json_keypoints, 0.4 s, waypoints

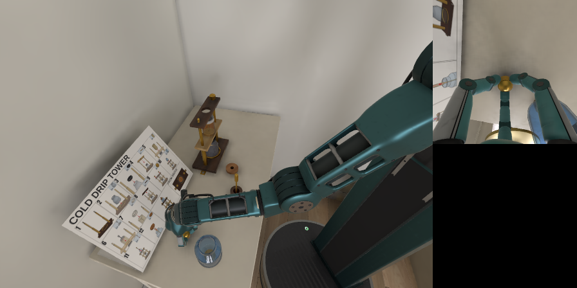R 564 -167 746, 1 0 -100, -66 75 -1, 21, tips 0 -17 152, 16 10 153, -17 10 153. Base. Camera 495 161 1474, -16 -70 -70, -96 28 -7
{"arm": {"points": [562.3, -166.7, 865.6, 577.6, -182.5, 745.9, 550.3, -151.6, 745.4], "thumb": [0.0, -17.4, 152.2], "index": [16.5, 9.5, 152.5], "middle": [-17.5, 10.1, 152.8]}, "base": [0.0, 0.0, 0.000]}

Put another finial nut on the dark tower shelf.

{"arm": {"points": [492.6, -193.2, 951.3, 545.4, -225.9, 847.8, 532.2, -205.2, 837.9], "thumb": [0.0, -7.3, 147.6], "index": [1.8, 1.3, 145.5], "middle": [-1.2, 1.5, 144.8]}}
